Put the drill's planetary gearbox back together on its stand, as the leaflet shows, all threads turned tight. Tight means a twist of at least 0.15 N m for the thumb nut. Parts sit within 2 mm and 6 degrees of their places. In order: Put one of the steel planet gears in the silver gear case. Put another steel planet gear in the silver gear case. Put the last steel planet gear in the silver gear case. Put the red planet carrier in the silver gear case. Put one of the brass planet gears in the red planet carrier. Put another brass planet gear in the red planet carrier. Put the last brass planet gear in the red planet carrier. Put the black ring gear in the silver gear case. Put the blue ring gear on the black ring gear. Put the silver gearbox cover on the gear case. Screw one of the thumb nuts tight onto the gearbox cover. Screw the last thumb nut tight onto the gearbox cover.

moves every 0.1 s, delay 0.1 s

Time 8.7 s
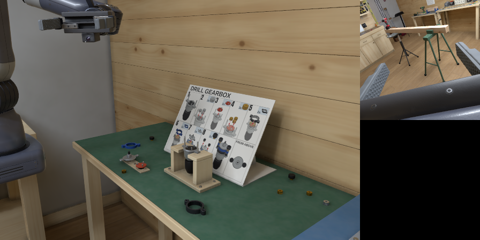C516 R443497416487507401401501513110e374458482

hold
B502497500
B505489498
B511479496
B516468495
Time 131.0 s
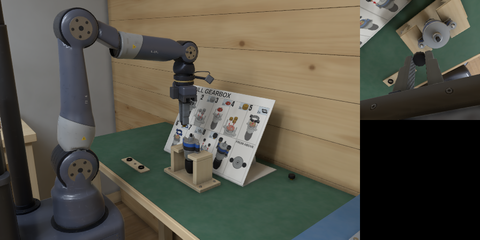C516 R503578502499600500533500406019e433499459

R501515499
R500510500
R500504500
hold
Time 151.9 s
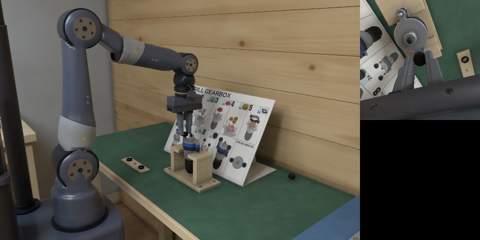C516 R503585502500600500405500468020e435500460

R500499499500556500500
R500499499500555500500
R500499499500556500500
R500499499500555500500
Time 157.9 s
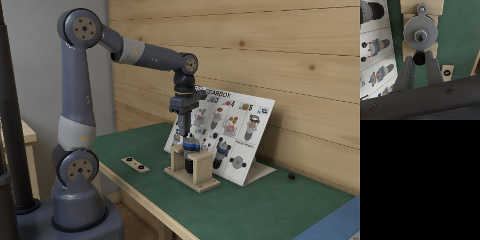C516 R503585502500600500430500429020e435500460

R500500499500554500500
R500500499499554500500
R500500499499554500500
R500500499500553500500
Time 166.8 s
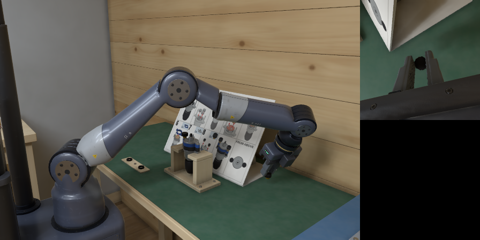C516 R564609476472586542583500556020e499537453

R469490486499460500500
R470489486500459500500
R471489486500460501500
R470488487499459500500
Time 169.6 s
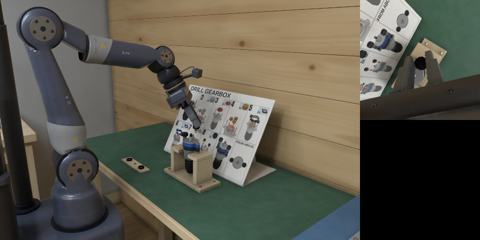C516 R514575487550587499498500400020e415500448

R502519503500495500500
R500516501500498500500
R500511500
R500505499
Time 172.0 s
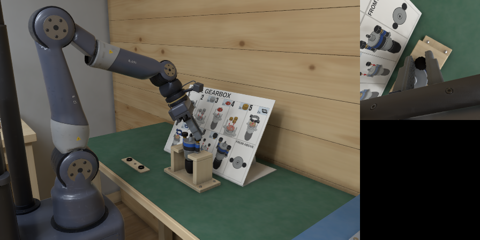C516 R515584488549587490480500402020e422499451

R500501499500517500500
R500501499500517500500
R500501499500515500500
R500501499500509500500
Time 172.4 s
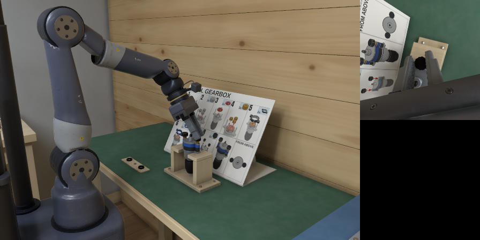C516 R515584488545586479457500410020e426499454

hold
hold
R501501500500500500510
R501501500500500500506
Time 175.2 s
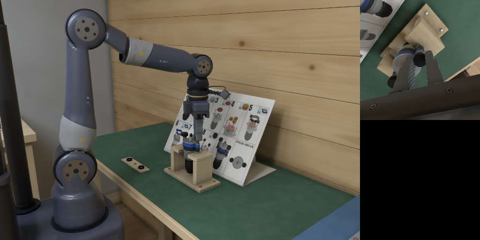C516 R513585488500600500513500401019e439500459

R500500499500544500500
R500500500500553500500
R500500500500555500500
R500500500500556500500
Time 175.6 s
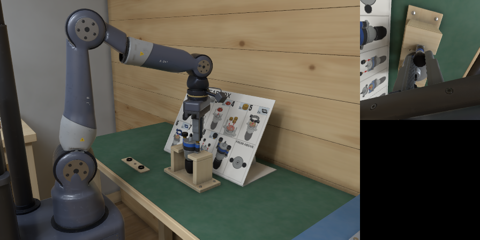C516 R513585488500600500453500412019e439500459

R500500500500555500500
R500500500500556500500
R500500500500556500500
R500500500500556500500
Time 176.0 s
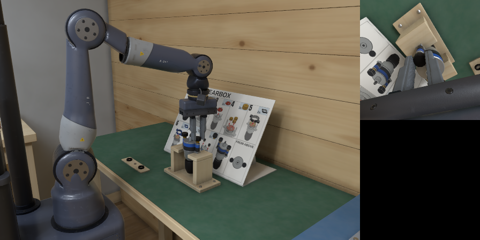C516 R513585488500600499401500486019e439500459

R500500500500556500500
R500500500500556500500
R501500500500555500500
R501500500501555500500
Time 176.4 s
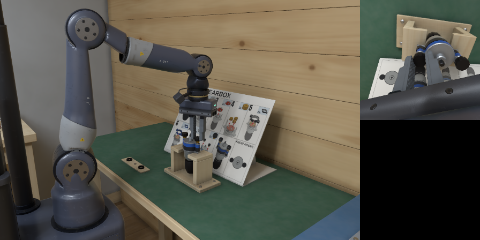C516 R513585488500600499424500565019e439500459

R501500500501556500500
R501500500500556500500
R501500500500555500500
R501500500501555500500
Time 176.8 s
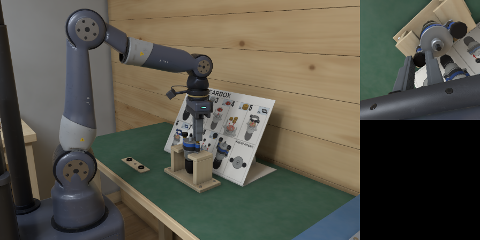C516 R513585488500600500497500600019e439500459

R501500500501555500500
R501500500500556500500
R501500500500555499500
R501500499500555499500
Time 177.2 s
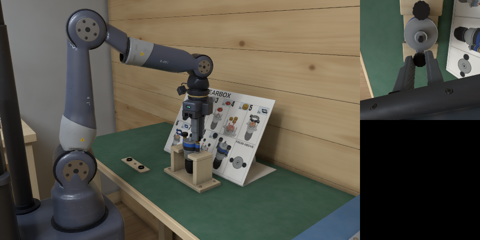C516 R513585489499600500565501576019e439500459

R501499499500555500500
R501499499500556499500
R501499499500556499500
R501499499500557500500
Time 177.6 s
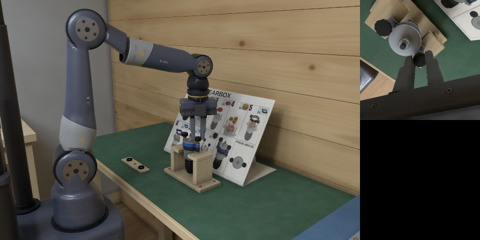C516 R513585489500600500600500493019e439500459

R501499499500556500500
R500499499500554499500
R500499499500552500500
R500499499500532500500
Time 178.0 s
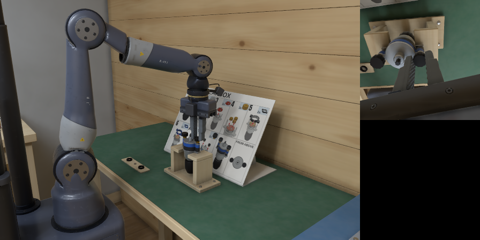C516 R513585489500600500563500423019e439500459

R500499499500512500500
hold
hold
R500499500500499500510
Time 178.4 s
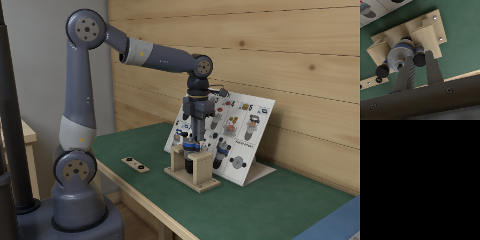C516 R513585488500600500555500416019e439500459

R500499500500496500507
R500499500500477500500
R499500499500456500500
R499500499500446500500
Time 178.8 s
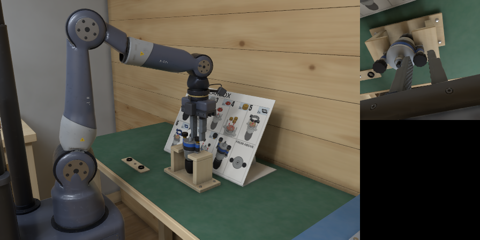C516 R513585489500600500579500439026e439500459

R500500500500444500500
R500500500500445500500
R500500500500444500500
R499500499500444500500
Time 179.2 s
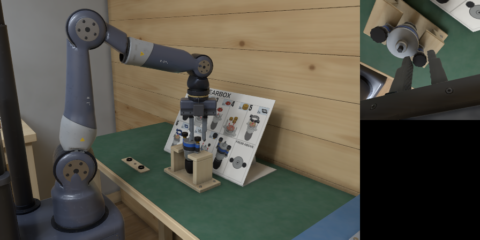C516 R513585489500600500598500519026e439500459

R500500499500445500500
R500499499500444500500
R500499500500444500500
R500500500500445500500
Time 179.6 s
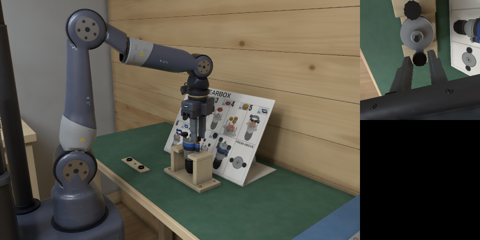C516 R513585488500600500560500580026e439500459

R500500500500444500500
R499500499500445500500
R499500499500444500500
R500500500500444500500
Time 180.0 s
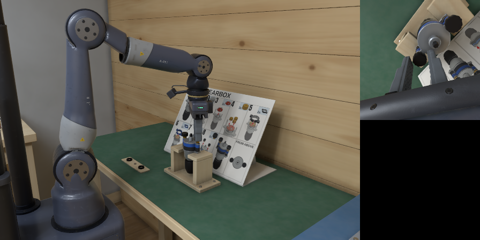C516 R513585488500600500470500595026e439500459

R500499500500445500500
R500499500500444500500
R500500499500445500500
R500500499500445500500
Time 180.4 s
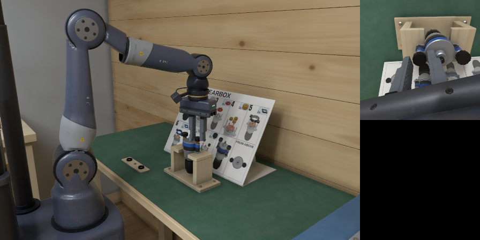C516 R513585489500600500410500543026e439500459

R500500500500444500500
R500499500500445500500
R500500500500445500500
R500500499500444500500
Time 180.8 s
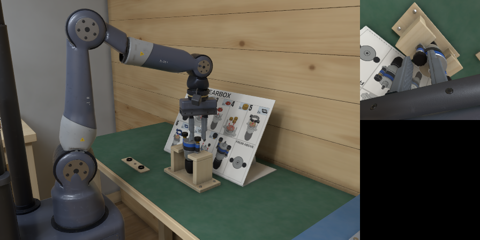C516 R513585489500600500404500471026e439500459

R500500499500445500500
R500499499500445500500
R500499500500444500500
R500500500500443500500
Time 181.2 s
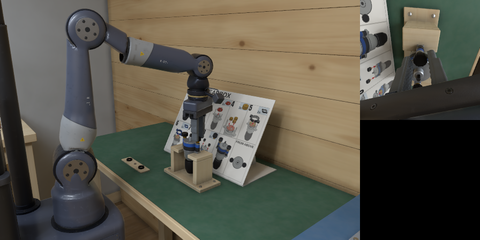C516 R513585488500600500467500406026e439500459

R499500500500452500474
R499500499500492500500
R500499499500532499500
R500499500500552500500
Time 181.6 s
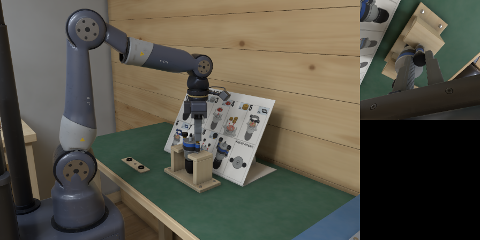C516 R513585488500600500483500401020e439500459

R500499500500556500500
R500499500500556500500
R500499500500556500500
R500499500500556500500
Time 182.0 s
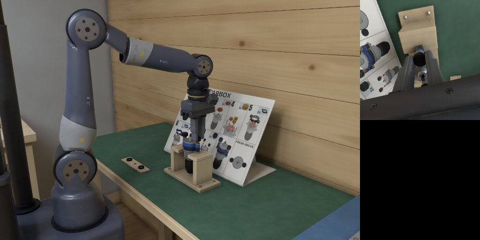C516 R513585488500600500415500447019e439500459

R500499500500555500500
R500499500500556500500
R500499500500557500500
R500499500500555500500
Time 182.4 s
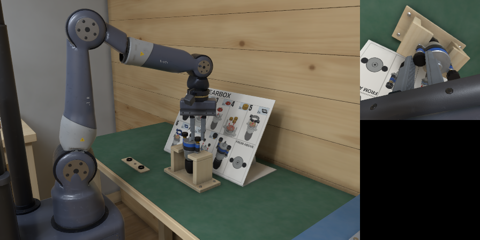C516 R513585488500600500404500527019e439500459

R500499500500556500500
R500499500500556500500
R500499500500556500500
R500499500500556500500
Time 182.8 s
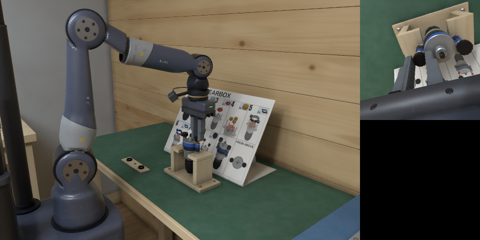C516 R513585488500600500447500585019e439500459

R500499500500555500500
R500499500500555500500
R500499500500555500500
R500499500500555500500
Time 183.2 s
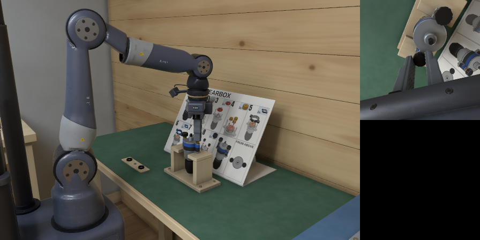C516 R513586488500600500537500593019e439500459

R500499500500555500500
R500499500500556500500
R500499500500556500500
R500499500500556500500
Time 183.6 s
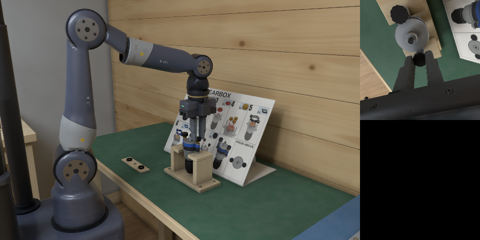C516 R513586488500600500594500534019e439500459

R500499500500555500500
R500499500500556500500
R500499500500555500500
R500499500500555500500
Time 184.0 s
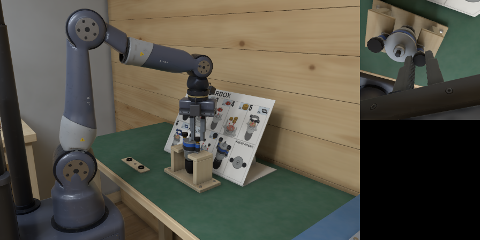C516 R513586488500600500588500453019e439500459

R500499500500551500500
R500499500500533500500
hold
hold
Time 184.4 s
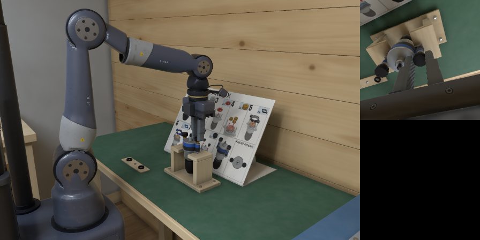C516 R513586488500600500555500417019e439500459

hold
R500499500500500500510
R501499500500496500507
R501499501500476500500
R501499501500456500500
R501499501500446500500
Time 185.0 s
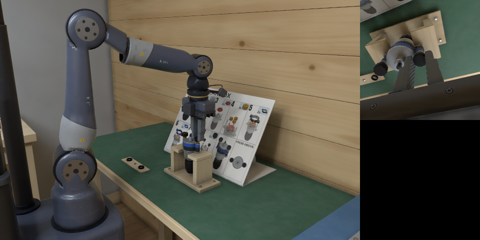C516 R513585489500600500574500432022e439500459

R500500499500445500500
R499500499500445500500
R499500499500444500500
R500500500500445500500
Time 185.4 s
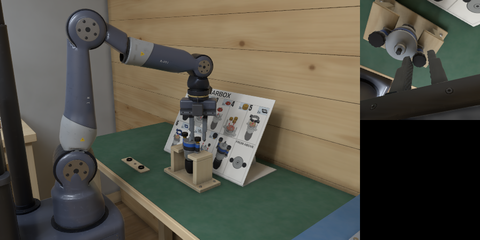C516 R513585489500600500600500509026e439500459

R500500499500445500500
R500499499500443500500
R500499499500444500500
R500500500500444500500
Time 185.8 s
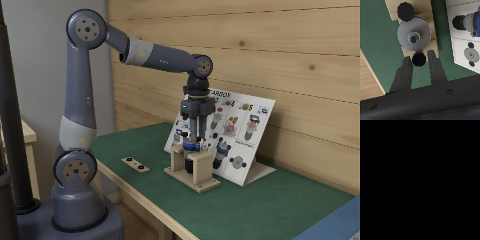C516 R513585489500600500560500580026e439500459

R500500500500445500500
R500500500500445500500
R500500500500444500500
R499500499500444500500
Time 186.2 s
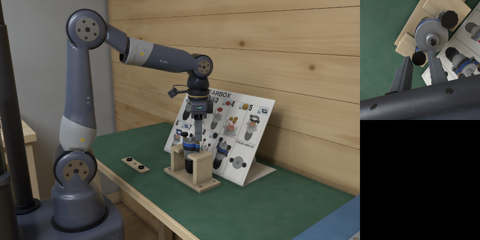C516 R513585489500600500481500598026e439500459

R499499499500444500500
R500499500500444500500
R500500500500445500500
R500500499500444500500
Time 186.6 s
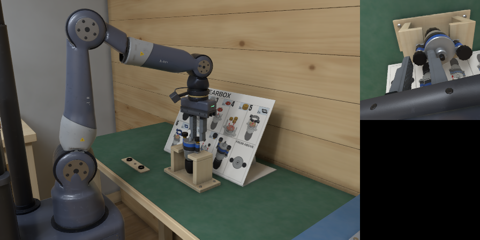C516 R513585489500600500414500552026e439500459

R500499499500444500500
R500499500500444500500
R500500500500445500500
R500500500500444500500
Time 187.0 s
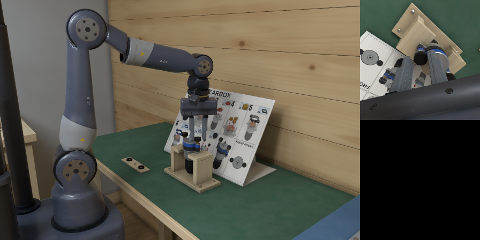C516 R513585489500600500404500471026e439500459

R500500499500444499500
R500500499500444499500
R499500499500445500500
R500499500500445500500
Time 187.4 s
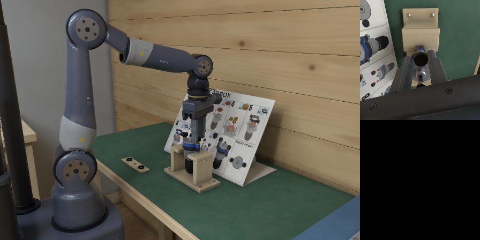C516 R513585489500600500458500409026e439500459

R500499500500452500474
R500500500500491500500
R500500500500533500500
R500500501500552500500
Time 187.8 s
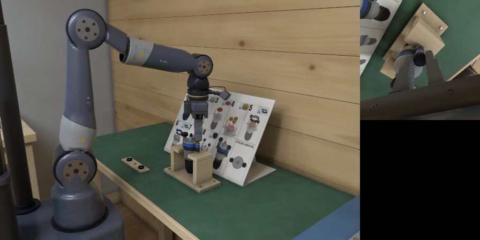C516 R513585488500600500492500400020e439500459

R500500501500555500500
R500500501500557500500
R500500501500557500500
R500500501500558500500
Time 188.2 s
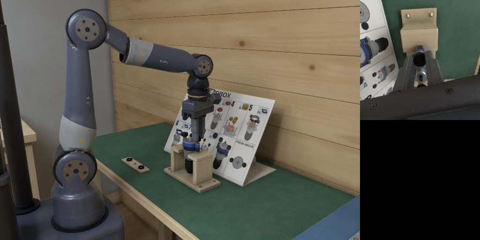C516 R513585488500600500422500437019e439500459

R501500501500557500500
R501500501500557500500
R501500502500556500500
R501500502500556500500
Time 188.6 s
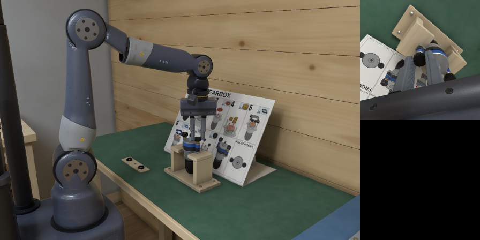C516 R513585488500600499400500506019e439500459

R501500501501556499500
R501500501501557499500
R502500501500556500500
R502500501500556500500
